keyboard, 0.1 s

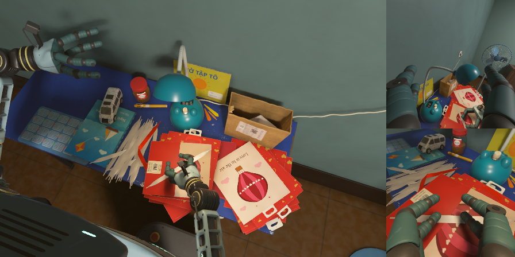R -87 909 299, -44 57 70, 84 -2 54, 36, tips 19 -26 131, 19 26 131, -19 26 131, -19 -26 131. L -264 500 458, 98 7 17, 18 -20 -96, 112, tips 19 66 131, 19 -66 131, -19 -66 131, -19 66 131. Camera 987, -3 90 44, 100 3 0

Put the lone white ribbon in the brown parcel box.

-
